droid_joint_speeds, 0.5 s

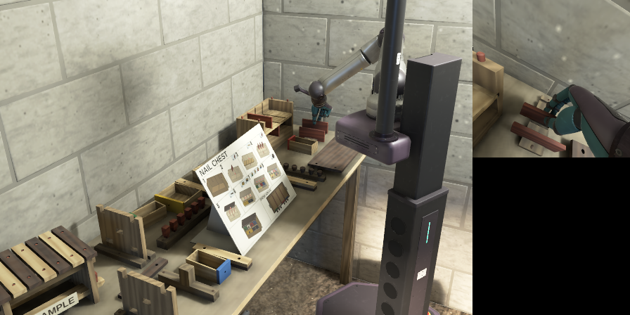R joints 48 77 52 98 52 -63 -42, 600 -164 86, 22 3 -98, 42 -90 7, 3, tips 15 38 125, 25 55 125, 6 56 126, -10 41 58, -21 41 52. Torso joints 822. Base. Camera -1007 1295 930, 76 -49 -43, -55 -83 -3

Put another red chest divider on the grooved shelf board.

[-0.19, -0.23, 0.26, 0.32, 0.30, -0.39, 0.18, 1.00, 0.002, 0.000, 0.000, 0.000, 0.000, 0.000, 0.000, 0.000, 0.000, -0.002, 0.001, -0.001, 0.000, 0.000, 0.000, 0.001, 0.000, 0.000, 0.000]
